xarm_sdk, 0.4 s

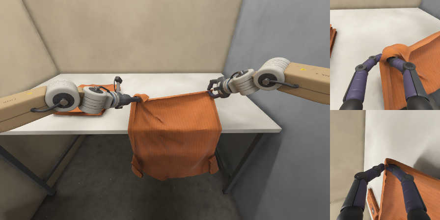R 704 -267 918, 83 13 -54, -51 -18 -84, 0, tips 0 -7 147, 0 8 148. L 659 112 904, 80 -37 -47, -35 -93 12, 0, tips 0 7 147, 0 -10 148. Base. Head -3 35. Camera 133 -5 1211, 81 -4 -58, -5 -100 0
right.set_servo_cartesian([703.7, -267.0, 917.5, -122.6, -4.8, -78.2])
right.set_gripper_position(0)
right.move_thumb(0.0, -6.5, 146.6)
right.move_index(0.0, 7.5, 147.6)
left.set_servo_cartesian([659.1, 112.5, 903.6, 165.9, -61.2, -8.5])
left.set_gripper_position(0)
left.move_thumb(0.0, 6.9, 147.0)
left.move_index(0.0, -9.7, 147.9)
base.move(0.0, 0.0, 0.0)
head.move(-3.0, 35.5)

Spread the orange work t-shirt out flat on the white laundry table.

right.set_servo_cartesian([727.9, -266.5, 877.9, -121.5, -10.7, -77.3])
right.move_thumb(0.0, 29.3, 120.3)
right.move_index(0.0, -41.4, 105.2)
left.set_servo_cartesian([678.6, 112.3, 872.0, 160.9, -58.7, 1.1])
left.move_thumb(0.0, -29.5, 121.2)
left.move_index(0.0, 40.4, 106.0)
base.move(-0.2, 0.0, 0.0)
head.move(-3.0, 35.4)
